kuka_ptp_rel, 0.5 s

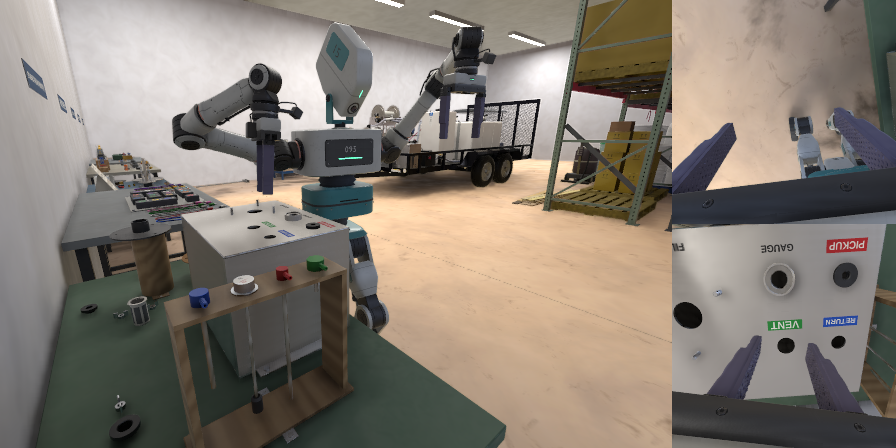R joints 136 71 -106 109 -73 113 -48, 371 -386 388, 5 -10 -99, 100 -6 5, 58. L joints 150 24 -130 72 -39 102 -147, 456 208 510, 0 0 -100, 0 -100 0, 128. Torso joints 323. Base. Camera 1153 -592 522, -85 45 -28, 47 88 -2

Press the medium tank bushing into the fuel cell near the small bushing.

R: PTP_REL {A1 -2.58, A2 5.78, A3 -1.74, A4 -10.35, A5 -17.37, A6 0.06, A7 -14.53}
L: PTP_REL {A1 -0.06, A2 0.10, A3 -0.04, A4 0.28, A5 -0.05, A6 -0.24, A7 0.08}
SET_torso({t1 1.5})
